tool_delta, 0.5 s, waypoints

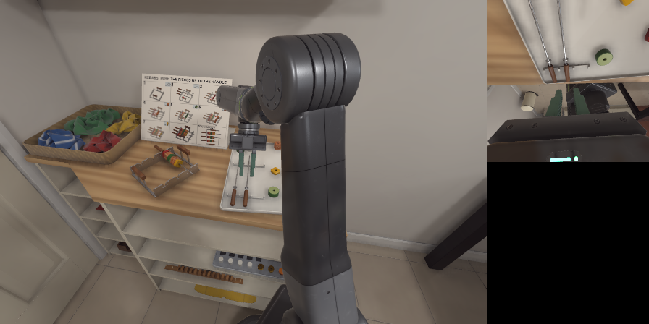R 11 443 493, -4 86 -50, 100 0 -8, 22. Base. Head 40 39. Camera 673, 0 63 78, 100 0 0

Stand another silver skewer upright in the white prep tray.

R546500570500501500500 B500500500 E500500
